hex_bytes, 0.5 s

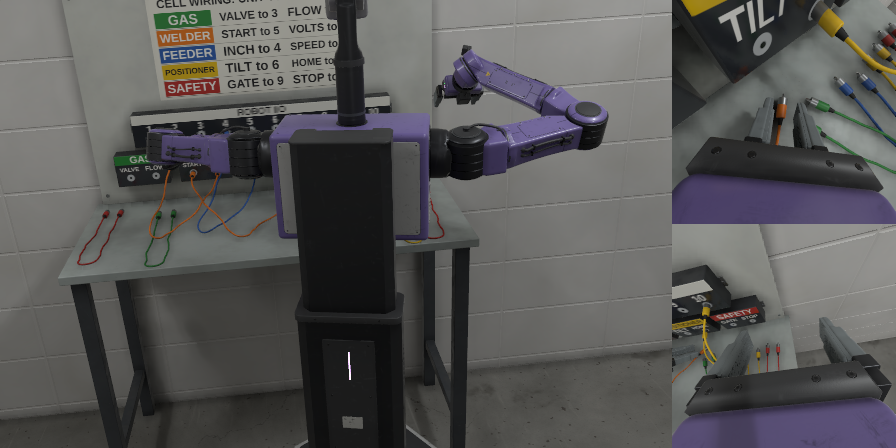R 306 519 1978, -7 59 81, 100 0 8, 94. L -115 779 2052, 51 70 49, 69 0 -72, 30. Base. Camera 1628, -2 41 91, 100 6 0

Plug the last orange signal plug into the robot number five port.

8008008008008008000007B37F58E98237F07FDAE1800800800
